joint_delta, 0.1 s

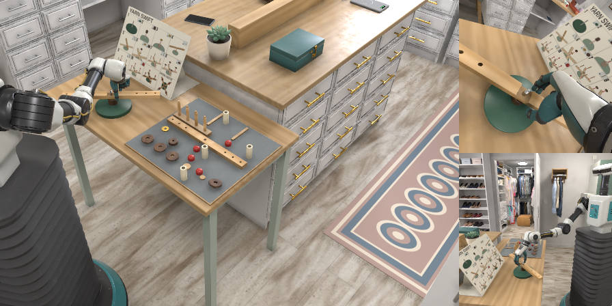R joints 48 -9 44 4 -56 -12, 676 -94 873, -1 6 -100, 96 28 0, 43, tips 15 18 124, 23 77 126, 7 76 125, -10 42 59, -22 40 53. Torso joints 407. Base. Camera -844 -884 2088, 71 14 -69, 21 -98 2

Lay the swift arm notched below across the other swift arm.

R503501496501502499499t500499500i501499500m500499500r500498504l501499505 B500500500
